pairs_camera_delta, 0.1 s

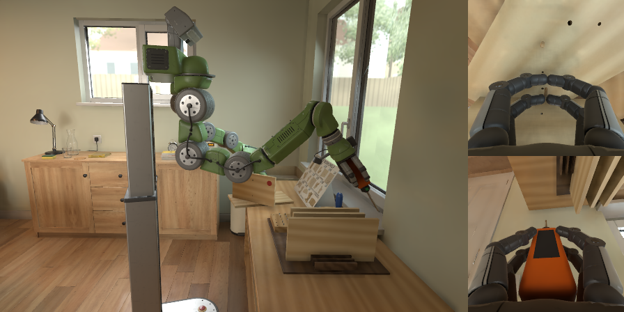R 404 75 879, 56 82 12, 9 -20 98, 28, tips 18 -21 144, 18 23 145, -18 27 146, -18 -24 145. L 156 246 1719, -8 99 10, 85 12 -51, 0, tips 18 8 130, 18 -5 130, -18 -8 131, -18 8 131. Base. Camera 1362, 1 -98 -20

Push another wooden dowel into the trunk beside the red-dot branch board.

R: position x=+0 y=-1 z=+0 rotation rx=+0.0 ry=+0.0 rz=-0.1 grip=-15 thumb thumb_x=-1 thumb_y=+35 thumb_z=-19 index index_x=+4 index_y=-49 index_z=-32 middle middle_x=+5 middle_y=-52 middle_z=-31 ring ring_x=+5 ring_y=+49 ring_z=-31 | L: position x=-2 y=+0 z=-1 thumb thumb_x=+0 thumb_y=-1 thumb_z=+0 index index_x=+0 index_y=+2 index_z=-1 middle middle_x=+0 middle_y=+4 middle_z=-2 ring ring_x=+0 ring_y=-4 ring_z=-2 | base forward=+0 left=+0 turn_left=+0.0
